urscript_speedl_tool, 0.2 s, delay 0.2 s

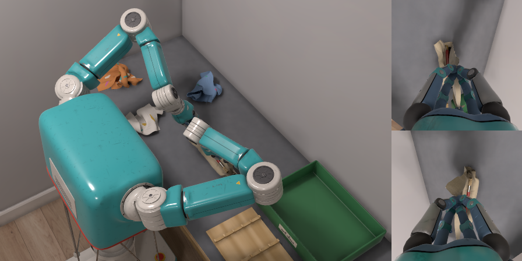R 118 1341 1057, 43 85 30, -90 36 24, 0, tips 0 -5 124, 8 0 125, 0 6 128, -7 0 128. L 15 1339 1196, 44 85 28, 12 -36 93, 0, tips 0 6 125, 7 0 124, 0 -7 125, -6 0 125. Base. Camera 1484, 1 76 65, 100 -2 0

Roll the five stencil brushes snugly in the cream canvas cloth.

speedl(in_tool([-0.014, -0.014, 0.003, 0.00, 0.00, 0.00]), a=5) # right
rq_move(255) # right
set_thumb([0.000, 0.000, 0.000]) # right
set_index([0.000, 0.000, 0.000]) # right
set_middle([0.000, 0.000, 0.000]) # right
set_ring([0.000, 0.000, 0.000]) # right
speedl(in_tool([-0.012, 0.013, 0.003, 0.00, 0.00, 0.00]), a=5) # left
rq_move(255) # left
set_thumb([0.000, 0.000, 0.000]) # left
set_index([0.000, 0.000, 0.000]) # left
set_middle([0.000, 0.000, 0.000]) # left
set_ring([0.000, 0.000, 0.000]) # left
set_base([0.000, 0.000, 0.00])
